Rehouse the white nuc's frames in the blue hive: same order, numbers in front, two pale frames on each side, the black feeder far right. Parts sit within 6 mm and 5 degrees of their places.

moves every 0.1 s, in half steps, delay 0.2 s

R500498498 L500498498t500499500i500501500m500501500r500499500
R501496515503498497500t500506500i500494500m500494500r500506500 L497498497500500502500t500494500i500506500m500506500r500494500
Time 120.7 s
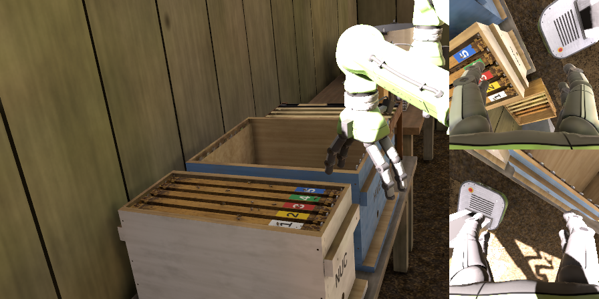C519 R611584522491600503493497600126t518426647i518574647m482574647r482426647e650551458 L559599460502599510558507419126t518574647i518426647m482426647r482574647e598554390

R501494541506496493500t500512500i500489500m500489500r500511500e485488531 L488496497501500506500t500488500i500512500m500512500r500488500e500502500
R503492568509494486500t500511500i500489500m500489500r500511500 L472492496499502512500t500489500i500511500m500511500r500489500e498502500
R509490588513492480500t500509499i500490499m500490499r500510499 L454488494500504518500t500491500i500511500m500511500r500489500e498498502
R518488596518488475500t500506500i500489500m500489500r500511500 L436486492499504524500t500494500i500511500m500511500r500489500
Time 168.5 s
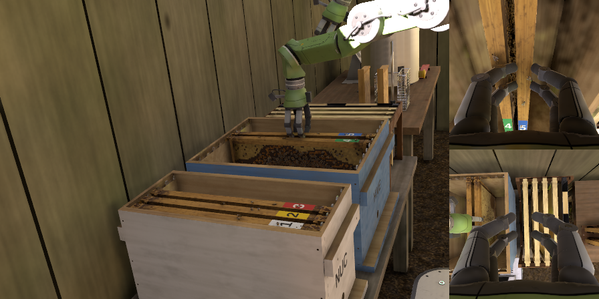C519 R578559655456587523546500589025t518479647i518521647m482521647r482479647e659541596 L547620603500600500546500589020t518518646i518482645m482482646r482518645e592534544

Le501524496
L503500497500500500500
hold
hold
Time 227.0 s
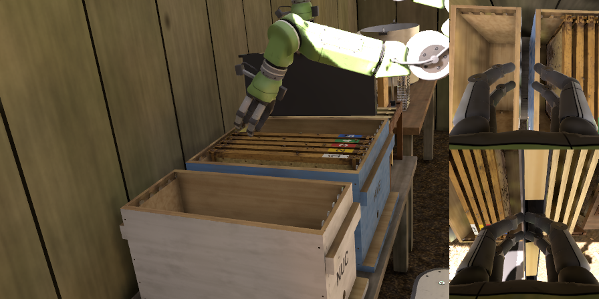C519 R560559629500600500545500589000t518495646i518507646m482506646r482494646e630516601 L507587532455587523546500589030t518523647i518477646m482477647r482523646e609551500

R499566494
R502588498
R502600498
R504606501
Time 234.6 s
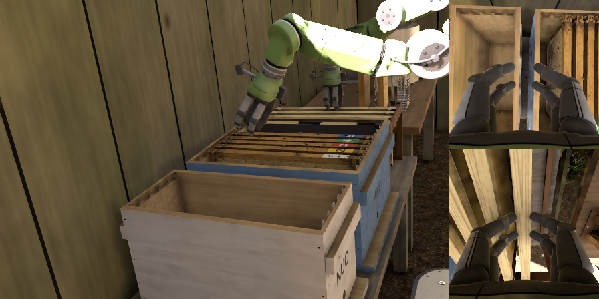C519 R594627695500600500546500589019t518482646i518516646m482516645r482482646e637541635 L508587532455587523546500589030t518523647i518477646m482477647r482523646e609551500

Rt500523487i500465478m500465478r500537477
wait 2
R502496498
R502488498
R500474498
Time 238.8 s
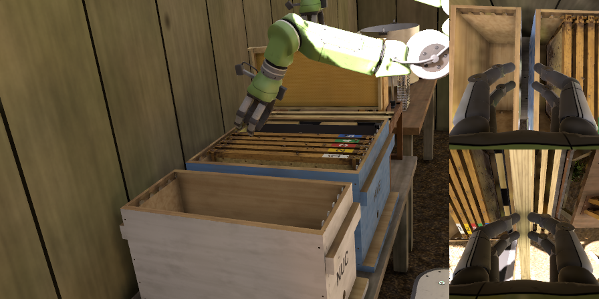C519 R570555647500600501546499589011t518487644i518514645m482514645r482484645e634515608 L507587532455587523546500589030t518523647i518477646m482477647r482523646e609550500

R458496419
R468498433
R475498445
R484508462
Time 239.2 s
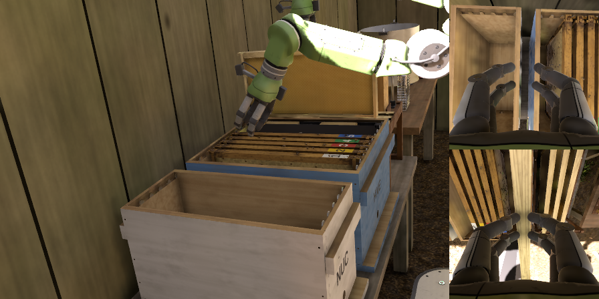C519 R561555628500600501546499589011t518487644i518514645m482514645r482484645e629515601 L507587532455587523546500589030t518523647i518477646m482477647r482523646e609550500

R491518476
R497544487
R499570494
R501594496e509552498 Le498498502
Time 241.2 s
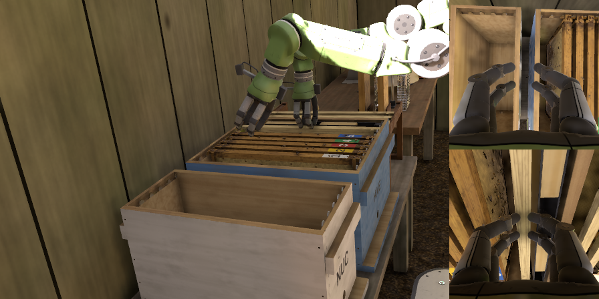C519 R557619621500600500546500589011t518487644i518514645m482514645r482484645e630544598 L508587532455587523546500589030t518523647i518477646m482477647r482523646e609550500

Rt500516492i500473485m500473485r500529485
R502502498t500503499i500491496m500491496r500511496
R502500498t500494502i500505501m500505501r500497501
R502498498t500492503i500507502m500507502r500495502
R502494498t500491503i500508502m500508502r500494502
R504490499t500493502i500505501m500504501r500496501
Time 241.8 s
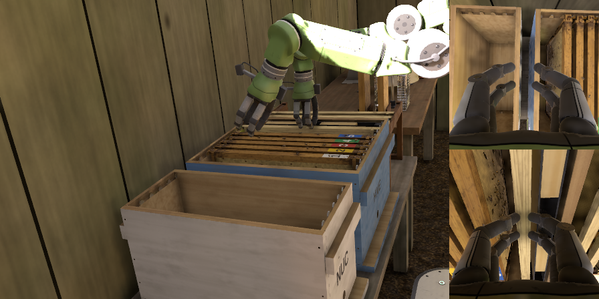C519 R557619621500600500546500589014t518485645i518515645m482515645r482484645e629544598 L508587532455587523546500589030t518523647i518477646m482477647r482523646e609550500

R504482499t500499500i500501500r500499500
R504468501
R503454503
R508434510t500501500
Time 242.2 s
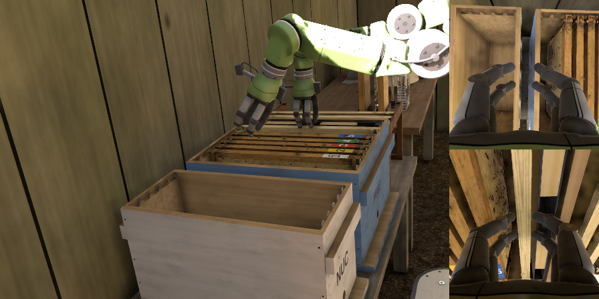C519 R557616621500600500546500589027t518478647i518521647m482521647r482479647e630543598 L507587531455587523546500589030t518523647i518477646m482477647r482523646e609550500

R514420519500500502500
R523426534505500507500e528492504 Le498498502
R530446541509500514500
R533468544511500523500
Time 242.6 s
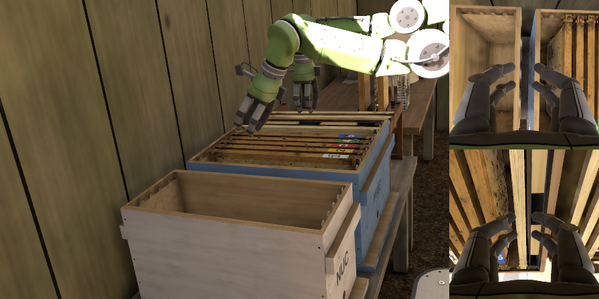C519 R558603624498600501546500589026t518479647i518521647m482521647r482479647e632539598 L507587532456587523546500589030t518523647i518477646m482477647r482523646e609550500

R533480544514500530500
R538486551517500533500
R544488563517500533500
R546494570517500533500
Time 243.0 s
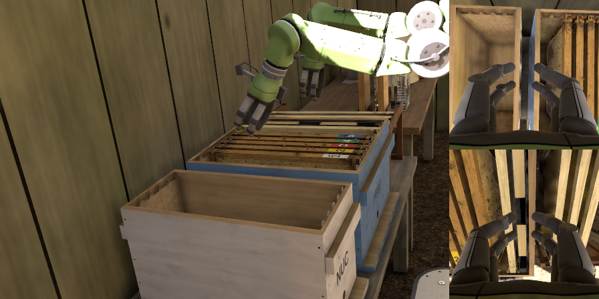C519 R564596633481598509546501589026t518479647i518521647m482521647r482479647e644543597 L508587532456587523546500589030t518523647i518477646m482477647r482523646e609550500

R546498572516500530500
R544502571511500517500
R539504572502500500500
R535510573493500484500
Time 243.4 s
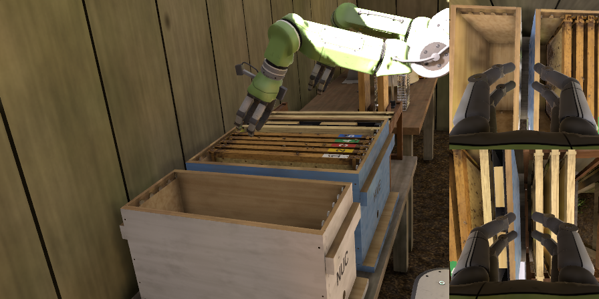C519 R573595648460590520546501589026t518479647i518521647m482521647r482479647e659550593 L508587532455587523546500589030t518523647i518477646m482477647r482523646e609550500

R535516575488500473500
R532520577485500468500
R531520574483502466500
R527520563483502467500
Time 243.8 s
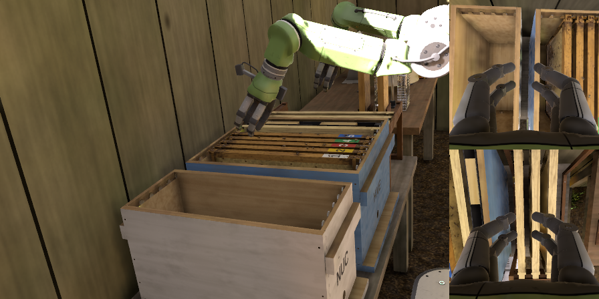C519 R580598663472595514545500589026t518479647i518521647m482521647r482479647e655548600 L507587532455587523546500589030t518523647i518477646m482477647r482523646e609550500

R524520550485500468500
R523534546489500475500
R521550546494500482500
R517566534
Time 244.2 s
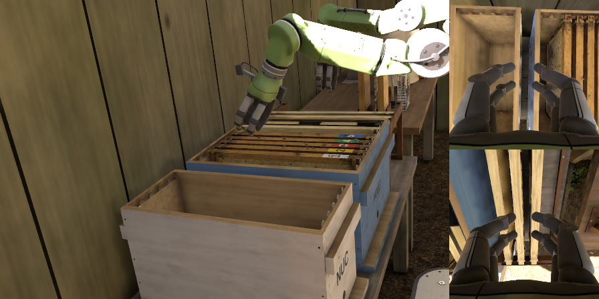C519 R585603676494600502545501589026t518479647i518521647m482521647r482479647e643540616 L508587532455587523546500589030t518523647i518477646m482477647r482523646e609550500

R510568521500500498500
R505556505
R502534500
R500516498
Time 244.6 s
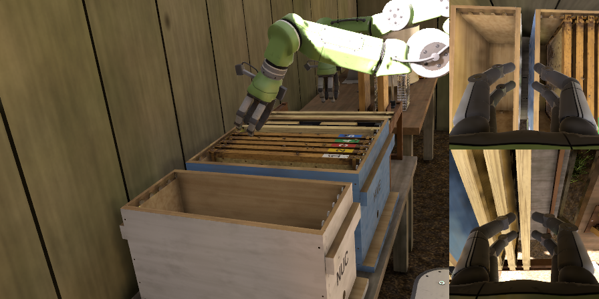C519 R588616682500600499546500589026t518479647i518521647m482521647r482479647e638540624 L508587532455587523546500589030t518523647i518477646m482477647r482523646e609550500

hold
hold
hold
R502506498
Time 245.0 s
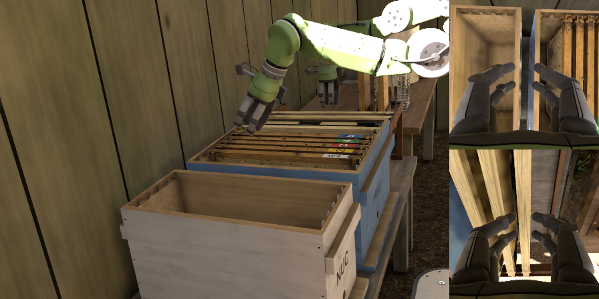C519 R588620682500600500546500589026t518479647i518521647m482521647r482479647e638542625 L508587532455587523546500589030t518523647i518477646m482477647r482523646e609550500

R502516498
R502526498
R502530500
R502528500
R500520500500500500500
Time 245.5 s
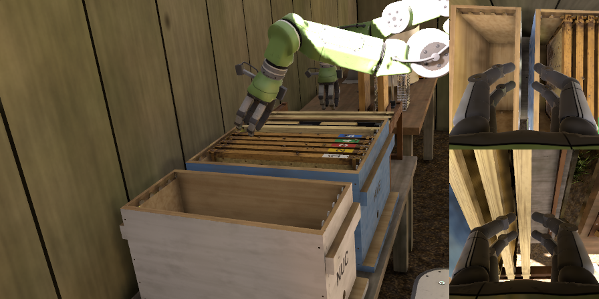C519 R588623682500600500546500589026t518479647i518521647m482521647r482479647e638542625 L508587532455587523546500589030t518523647i518477646m482477647r482523646e609550500

hold
R500502498
hold
hold
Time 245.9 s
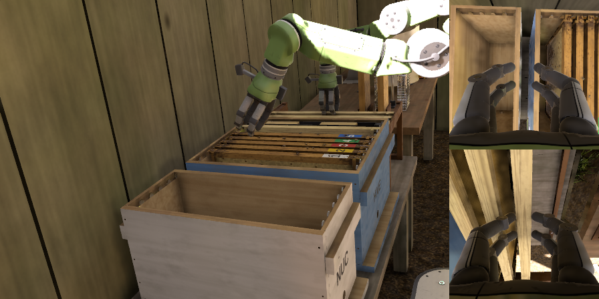C519 R588627683500600500546500589026t518479647i518521647m482521647r482479647e637543626 L508587532455587523546500589030t518523647i518477646m482477647r482523646e609550500

Rt500504500i500497500m500497500r500504500
Rt500506500i500495500m500495500r500506500
Rt500501500i500495500m500495500r500501500
Rt500507497i500491497m500491497r500510496
Rt500519491i500475488m500475488r500526487
Rt500529485i500462478m500462478r500539477
Rt500530483i500460475m500460475r500541475
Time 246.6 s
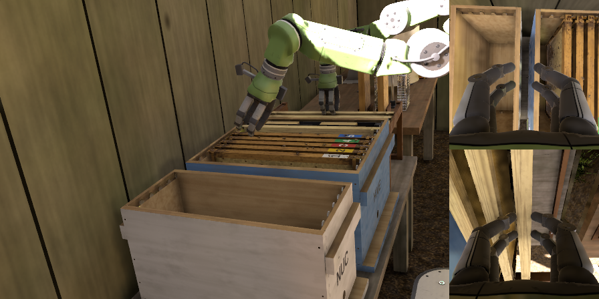C519 R588627682500600500546500589022t518481647i518519647m482519647r482481647e637543626 L508587532455587523546500589030t518523647i518477646m482477647r482523646e609550500

Rt500523487i500465479m500465479r500537478
Rt500524487i500464478m500464478r500538477
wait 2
R503498497
R502488498
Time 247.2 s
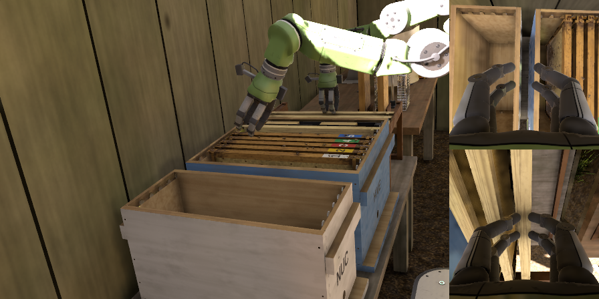C519 R588627683500600500546500589011t518488645i518514645m482515645r482485645e637543626 L508587532455587523546500589030t518523647i518477646m482477647r482523646e609550500

R500474498
R500460500
R500462498
R500470498
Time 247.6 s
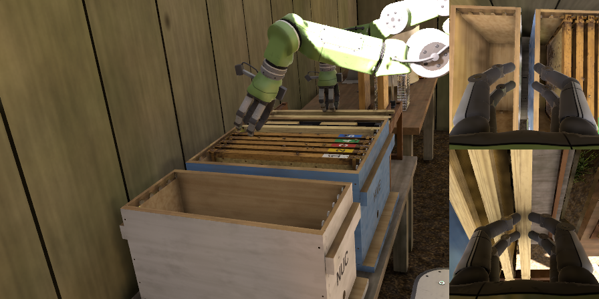C519 R588624683500600500546500589011t518488645i518515645m482515645r482485645e637543626 L507587532456587523546500589030t518523647i518477646m482477647r482523646e609550500

R500482500
hold
hold
hold
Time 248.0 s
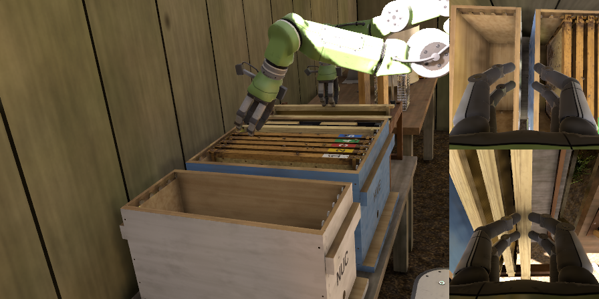C519 R588620683500600500546500589011t518488645i518515645m482515645r482485645e638541625 L508587532455587523546500589030t518523647i518477646m482477647r482523646e609550500

R503490497
R503482497
R500464498
R500444498
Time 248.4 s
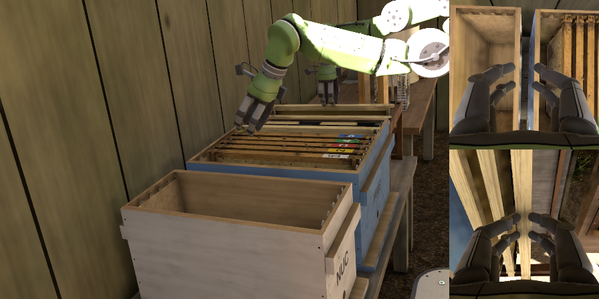C519 R588619683500600500546500589011t518488645i518515645m482515645r482485645e638541625 L508587532455587523546500589030t518523647i518477646m482477647r482523646e609550500

R500416498e503482497 Le498498502
R503400497
R500388498
R502386498
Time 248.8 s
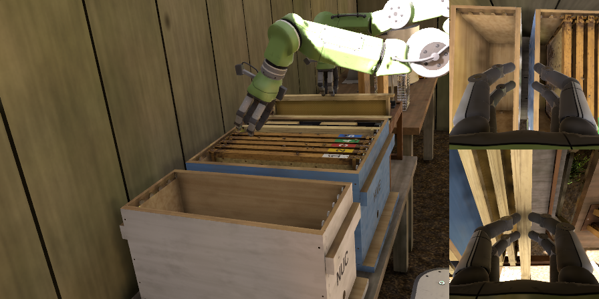C519 R588607682500600500546500589011t518488645i518515645m482515645r482485645e639539624 L507587532455587523546500589030t518523647i518477646m482477647r482523646e609550500

R500384498
R502384498
R500382498
R500384498e492438508
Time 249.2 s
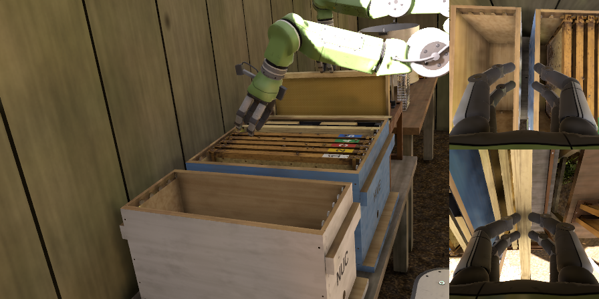C519 R588584682500600500546500589011t518488645i518515645m482515646r482485645e639530624 L508587532455587523546500589030t518523647i518477646m482477647r482523646e609550500

R501394496e490442508 Le498504502
R500408492e490452508
R495432485e489468502
R489454475
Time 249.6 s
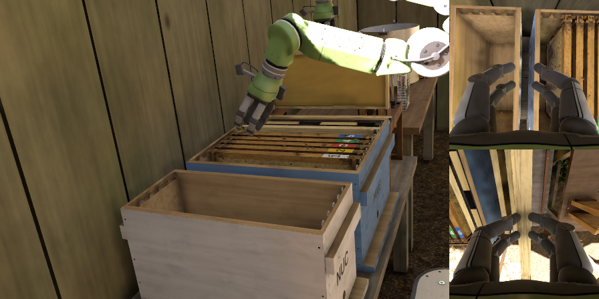C519 R588562682500600500546500589011t518488645i518515645m482515646r482485645e638518625 L508587532455587523546500589030t518523647i518477646m482477647r482523646e609550500

R482478461
R475490447
R468496433e491506467
R462496422e487514464 Le496502501
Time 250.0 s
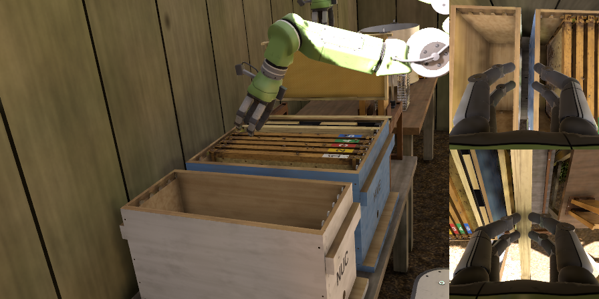C519 R585555677500600500546500589011t518488645i518515645m482515646r482485645e637513623 L508587532455587523546500589030t518523647i518477646m482477647r482523646e609550500

R456496410
R453494406
R452498401
R451498399
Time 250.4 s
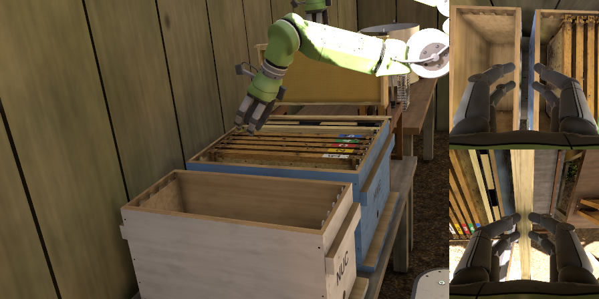C519 R577555660500600500546500589011t518488645i518515645m482515646r482485645e635514615 L508586532455587523546500589030t518523647i518477646m482477647r482523646e609550500

R451496399
R453496399
R452496403
R455496408
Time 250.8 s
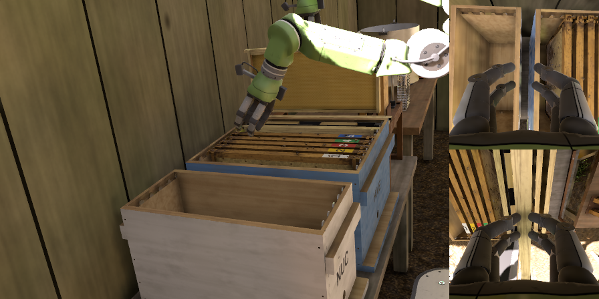C519 R566555640500600501546499589011t518488645i518515645m482515646r482485645e633513606 L508587532455587523546500589030t518523647i518477646m482477647r482523646e609550500

R459498415
R463496424
R471498438
R480500453
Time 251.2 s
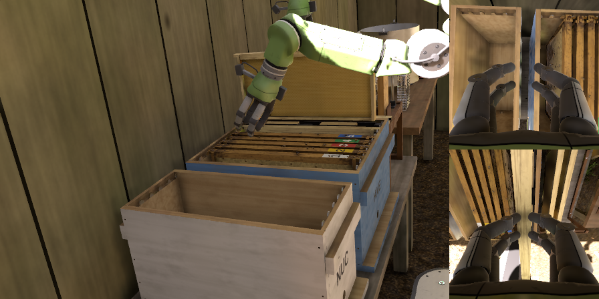C519 R557555621500600500546500589011t518488645i518515645m482515646r482485645e629511599 L507587532455587523546500589030t518523647i518477646m482477647r482523646e609550500

R486512468
R492524480
R498550491
R501576494
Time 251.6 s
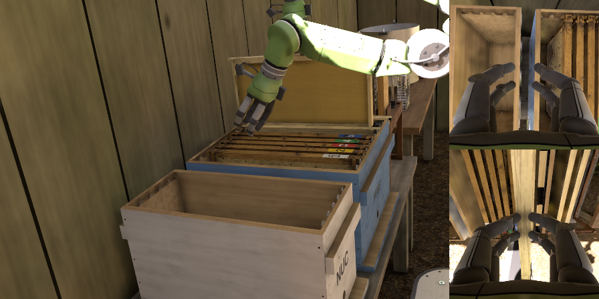C519 R552557613500600500546500589011t518488645i518515645m482515646r482485645e626510595 L507587531455587523546500589030t518523647i518477646m482477647r482523646e609550500

R502596498
R502604500
R504608501
R504608501
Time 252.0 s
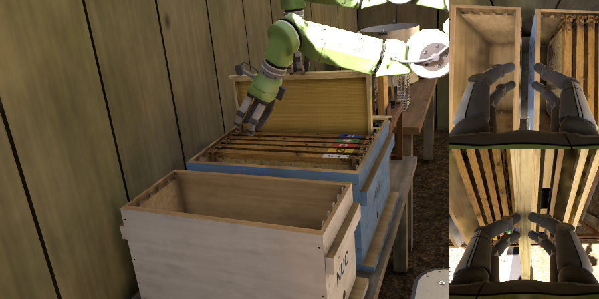C519 R552573611500600500546500589011t518488645i518515645m482515646r482485645e627518594 L507587532455587523546500589030t518523647i518477646m482477647r482523646e609550500

R504610501
R504608501
R502600500
R502586500
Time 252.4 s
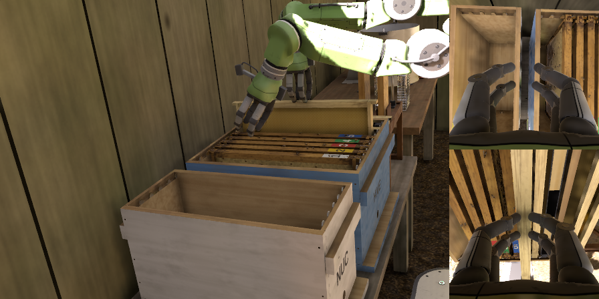C519 R552596612501600500546500589011t518488645i518515645m482515646r482485646e627529594 L507587532455587523546500589030t518523647i518477646m482477647r482523646e609550500

R502566500
R502548498
R502534500
R504528499
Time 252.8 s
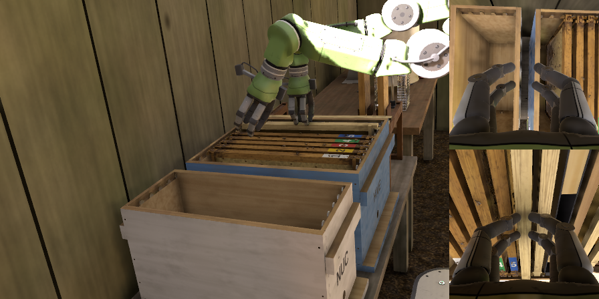C519 R552613612500600500546500589011t518488645i518515645m482515646r482485645e626536595 L507587532455587523546500589030t518523647i518477646m482477647r482523646e609550500

R502518500
R502510498
R502504498
R502504498
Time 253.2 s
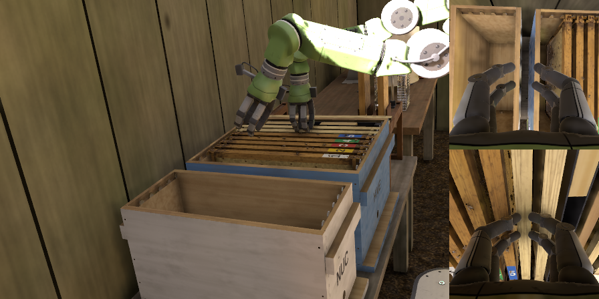C519 R552619612500600500546500589011t518488645i518515646m482515646r482485646e626539595 L508587532455587523546500589030t518523647i518477646m482477647r482523646e609550500

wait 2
Rt500521489i500467480m500466480r500534480
Rt500510495i500480490m500480490r500520490
R502502498t500496501i500499499m500498499r500501499
R502500498t500492502i500506501m500506501r500494501
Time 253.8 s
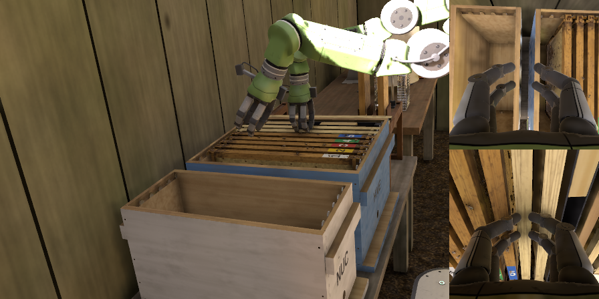C519 R552619612500600500546500589011t518488645i518515646m482515646r482485646e625539595 L508587532455587523546500589030t518523647i518477646m482477647r482523646e609550500

R502498498t500490502i500507501m500507501r500493501
R502496498t500490502
R502490498t500497501i500502501r500498501
R504482499m500500501
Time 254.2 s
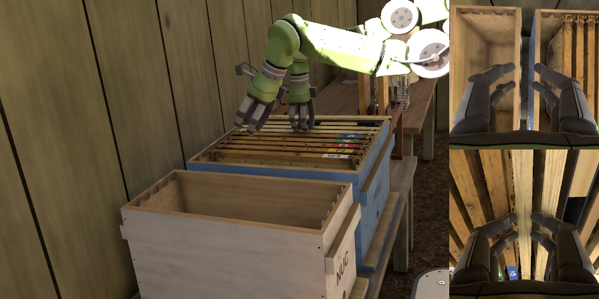C519 R552619612500600500546500589024t518480646i518520646m482520646r482480646e625539595 L507587532456587523546500589030t518523647i518477646m482477647r482523646e609550500

R504468501m500499500
R503454503t500501500m500499500
R507432508
R513416517
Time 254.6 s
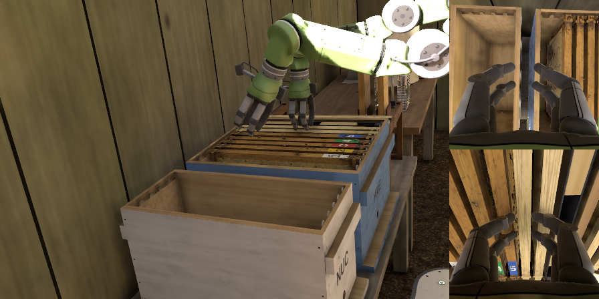C519 R552614612500600500546500589026t518478647i518521647m482521647r482479647e626538595 L507587531455587523546500589030t518523647i518477646m482477647r482523646e609550500

R523412534
R532420550502500502500
R540434560506500511500
R544448563510500519500e563520504 Le498498502
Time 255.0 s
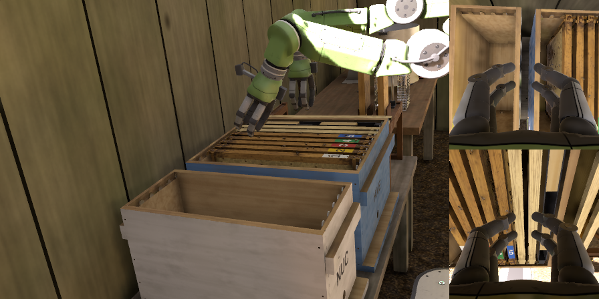C519 R555598616499600500546500589026t518479647i518521647m482521647r482479647e629532595 L507587531456587523546500589030t518523647i518477646m482477647r482523646e609550500

R550452570512500521500
R553450577510500519500
R554446581511500517500
R554450581509500514500
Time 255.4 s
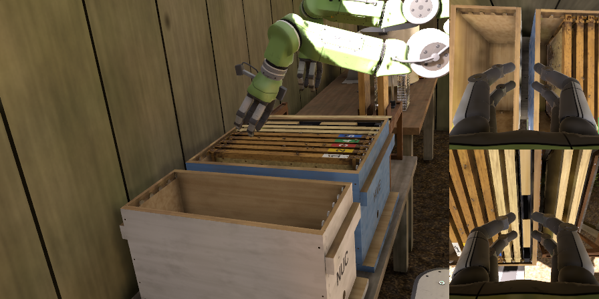C519 R563587630486599507546501589026t518479647i518521647m482521647r482479647e641534596 L508587532455587523546500589030t518523647i518477646m482477647r482523646e609550500

R552450581509500514500
R551448583509502516500
R554448581511502517500
R556448582511500517500
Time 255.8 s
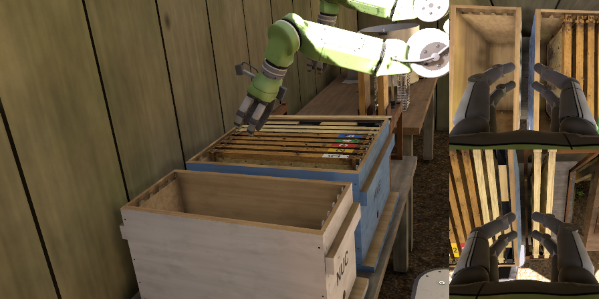C519 R573576647474596512545500589026t518479647i518521647m482521647r482479647e651533598 L507587532456587523546500589030t518523647i518477646m482477647r482523646e609550500

R554450581509500516500
R552450579509500516500
R548454572509500514500
R540460560508500512500
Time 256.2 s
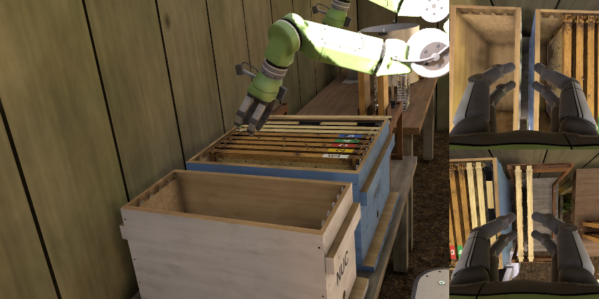C519 R583565665463591518546501589026t518479647i518521647m482521647r482479647e657535600 L508587532455587523546500589030t518523647i518477646m482477647r482523646e609550500

R528472541507500508500
R517482524503500505500
R508492510502500502500
hold
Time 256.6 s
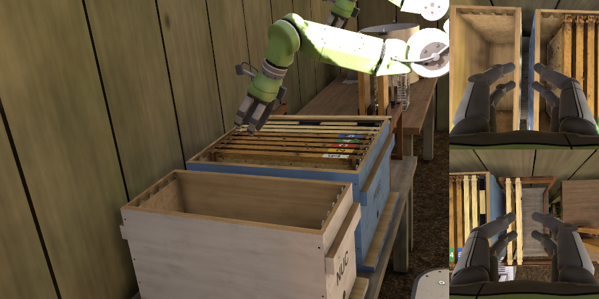C519 R590558676456587522545500589026t518479647i518521647m482521647r482479647e659534604 L508587532455587523546500589030t518523647i518477646m482477647r482523646e609550500

hold
R502498498
hold
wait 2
R502500500
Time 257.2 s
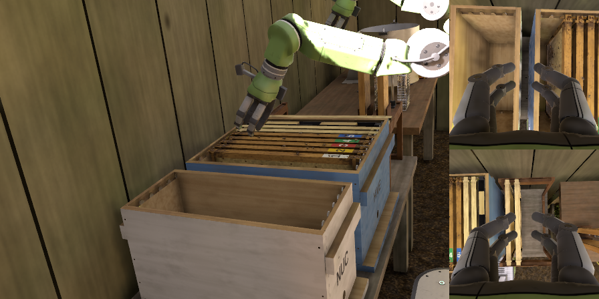C519 R591558677455587523545500589026t518479647i518521647m482521647r482479647e659534605 L508587532455587523546500589030t518523647i518477646m482477647r482523646e609550500

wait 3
B500504500
B500514500
B500529500
B501543500
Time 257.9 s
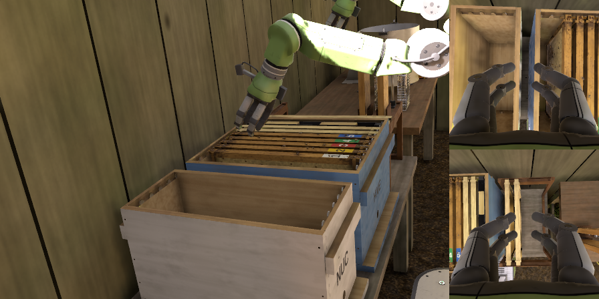C519 R591558677455587523545500589026t518479647i518521647m482521647r482479647e659534604 L508587532455587523546500589030t518523647i518477646m482477647r482523646e609550500

B501552500
B501556500
B500554500
B500546500
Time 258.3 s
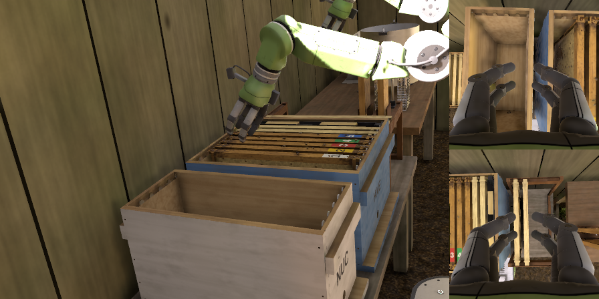C519 R584558664455587522545500589026t518479647i518521647m482521647r482479647e652534591 L500586518455587523545500589030t518523647i518477646m482477647r482523646e601550487

B500534500
B500519500
hold
hold
